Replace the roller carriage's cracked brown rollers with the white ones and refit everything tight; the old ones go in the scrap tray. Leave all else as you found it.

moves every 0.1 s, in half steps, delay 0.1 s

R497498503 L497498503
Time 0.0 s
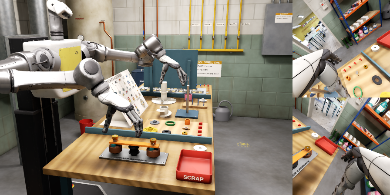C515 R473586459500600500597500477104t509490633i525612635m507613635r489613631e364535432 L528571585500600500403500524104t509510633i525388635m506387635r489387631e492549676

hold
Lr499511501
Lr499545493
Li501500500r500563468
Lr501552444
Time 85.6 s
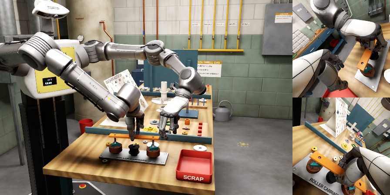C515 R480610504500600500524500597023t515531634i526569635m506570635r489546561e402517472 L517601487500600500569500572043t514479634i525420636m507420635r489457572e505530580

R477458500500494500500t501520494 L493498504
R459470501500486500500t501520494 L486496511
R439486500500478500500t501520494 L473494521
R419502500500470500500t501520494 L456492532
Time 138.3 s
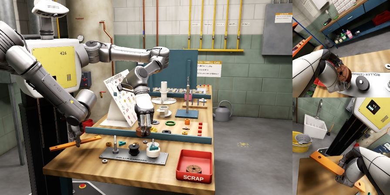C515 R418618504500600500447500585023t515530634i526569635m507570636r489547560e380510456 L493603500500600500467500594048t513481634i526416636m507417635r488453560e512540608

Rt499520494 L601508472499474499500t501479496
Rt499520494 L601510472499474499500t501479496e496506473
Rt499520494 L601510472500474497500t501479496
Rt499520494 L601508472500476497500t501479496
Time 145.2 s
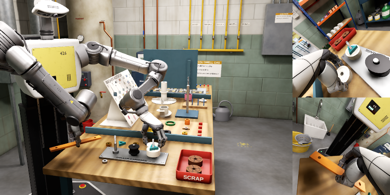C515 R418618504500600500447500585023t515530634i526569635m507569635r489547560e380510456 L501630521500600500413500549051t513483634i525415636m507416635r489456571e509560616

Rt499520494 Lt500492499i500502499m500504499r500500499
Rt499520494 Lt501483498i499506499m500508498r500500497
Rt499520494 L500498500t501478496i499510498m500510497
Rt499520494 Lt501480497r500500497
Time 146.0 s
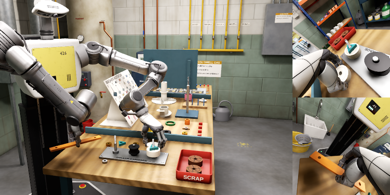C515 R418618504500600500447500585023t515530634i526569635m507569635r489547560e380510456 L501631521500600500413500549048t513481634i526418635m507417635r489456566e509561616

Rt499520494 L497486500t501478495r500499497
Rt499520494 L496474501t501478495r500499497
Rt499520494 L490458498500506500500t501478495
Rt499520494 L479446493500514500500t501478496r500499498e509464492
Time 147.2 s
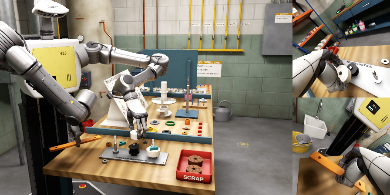C515 R418618504500600500447500585023t515530634i526569635m507569635r489547560e380510456 L481611512500600500444500583047t513481634i526418635m507417635r489454560e511550611

Rt499520494 L442466478500538500500t501478496e501472472
Rt499520494 L444466476499538501500t501478496
Rt499520494m500492497 L448468478499536501500t501478496
Rt499520494 L454472481500532500500t501478496
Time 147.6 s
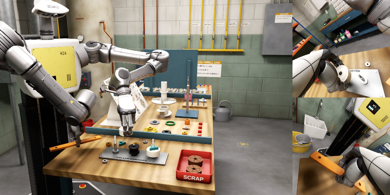C515 R418618504500600500447500585023t515530634i526569635m506569635r489547560e380510456 L470605507500600500469500595048t513482634i526418635m507417635r489454560e512544606

Rt499520494 L465480487500522500500t501478496
Rt499520494 L478486491501514501500t501478495
Rt499520494 L489492497t501478495
Rt499520494 Lt501478496
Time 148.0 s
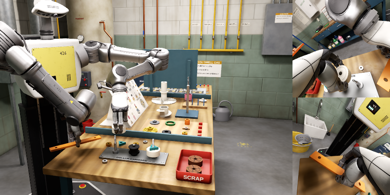C515 R418618503500600500447500585023t515530634i526569635m507569635r489547560e380510456 L464601505500600501484499599047t513482634i526418635m507417635r489454560e511541602

Rt499520494 Lt501478496
Rt499520494 Lt501478496
Rt499520494 Lt501478496
Rt499520494 Lt501478496
Rt499520494 Lt501478496
Rt499520494 Lt501478495
Rt499520494 Lt501478495
Rt499520494 Lt501478496
Rt499520494 L494502506t501478496
Rt499520494 L488506511497500500500t501478496
Rt499520494 L480512517t501478496
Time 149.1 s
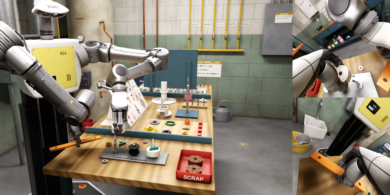C515 R418618503500600500447500585023t515530634i526569635m507569635r489547560e380510456 L463601505500600501484499599047t513482634i526418635m507417635r489454560e511541602

Rt499520494 L474520522500500500500t501478496
Rt499520494 L477524519t501478496
Rt499519494 L488526511t501478496
Rt499519494 L496526504t501478495e499516501
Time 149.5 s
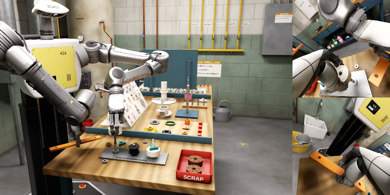C515 R418618504500600500447500585023t515530634i526569635m507569635r489547560e380510456 L459605509500600500484500599048t513482634i526418635m507417635r489454560e511546603

Rt499520494 L499526501t501478495m499511497e497512497
Rt499520494 L499528501t501478496
Rt499520494 L499534501t501478496
Rt499519494 L499538501t501478496m500512497
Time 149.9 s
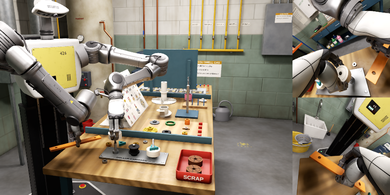C515 R418618503500600500447500585023t515530634i526569635m507569635r489547560e380510456 L459611509500600500484500599047t513481634i526418635m507417635r489454560e511549603

Rt499519494 L499540501t501478496
Rt499520494 L497538500t501478496
Rt499520494 L499538501t501478496
Rt499519494 L499532501t500478496
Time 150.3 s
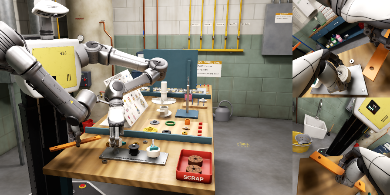C515 R418618504500600500447500585023t515530634i526569635m507569635r489547560e380510456 L459620509500600500484500599047t513482634i526418635m507417635r489454560e509556604

Rt499519494 L499526501t500478496
Rt499519494 L497514500t500478495
Rt499520494 Lt500478495
Rt499520494 Lt500478495i498509498
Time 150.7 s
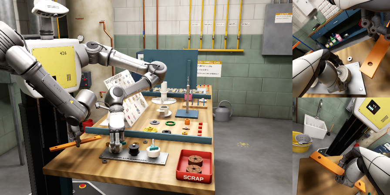C515 R418618504500600500447500585023t515530634i526569635m507569635r489547560e380510456 L459626509500600500484500599047t513482634i526418635m507417635r489454560e508561604

Rt499519494 Lt500478496
Rt499519494 Lt500479496m500511497
Rt499519494 Lt500490499i500504500m500505499
Rt499519494 L499498501500498500500t500501500i501500500m500500501
Rt499519494 Lm500499500
Rt499519494 L499500501i500499500
Rt499519494 Lt500500499m500499499
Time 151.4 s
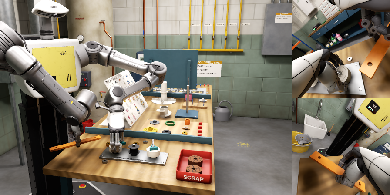C515 R418618504500600500447500585023t515530634i526569635m507569635r489547560e380510456 L459626509500600500483500599051t513484634i527417635m507416635r489454560e508561604

Rt499519494 Lt500501500i499498500m500498500
Rt499519494 L499492501t499505500i499494500m500495500r500500501
Rt499519494 L499484501t499508500i499491500m500492500r500502505
Rt499519494 L499468501t499506500r500503507e507474496
Rt499519494 L499452501r500502507e509462492
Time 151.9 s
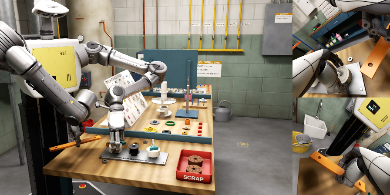C515 R418618504500600500447500585023t515530634i526569635m507569635r489547560e380510456 L459624509500600500483500599064t512490633i525409635m507409635r489455563e508560604

Rt499519494 L499440504500502500500r500501506e511452497
Rt499519494 L497434511500506500500t500497500r500500504
Rt499519494 L501438524500514500500t501494500i500504500m500504500
Rt499519494 L504452535500522500500t501491500i500508500m500507500
